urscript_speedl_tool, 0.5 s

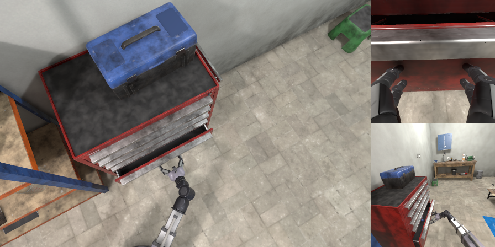R -99 1442 249, -43 46 78, 88 0 48, 118, tips 18 -67 146, 18 67 146, -18 66 147, -18 -66 147. Camera 1547, 0 95 32, 100 0 0

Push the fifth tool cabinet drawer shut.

speedl(in_tool([0.044, 0.000, 0.087, 0.00, 0.00, 0.00]), a=5)
rq_move(22)
set_thumb([0.002, 0.003, 0.000])
set_index([0.000, -0.002, 0.001])
set_middle([0.000, 0.000, 0.000])
set_ring([0.000, 0.000, 0.000])
